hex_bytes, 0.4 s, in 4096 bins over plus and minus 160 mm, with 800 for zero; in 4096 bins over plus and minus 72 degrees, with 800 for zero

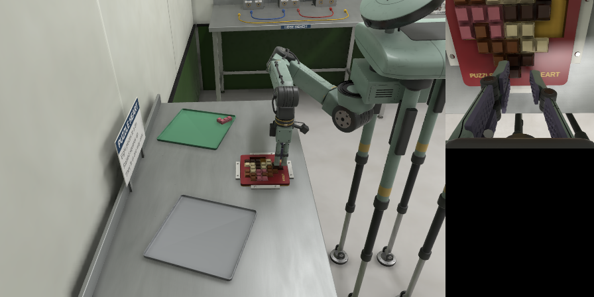R 169 810 1071, -5 100 -2, 6 2 100, 27. Base. Camera 1712, -3 58 82, 100 5 0

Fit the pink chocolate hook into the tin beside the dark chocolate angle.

BFCB467078599AC90AC14800800800
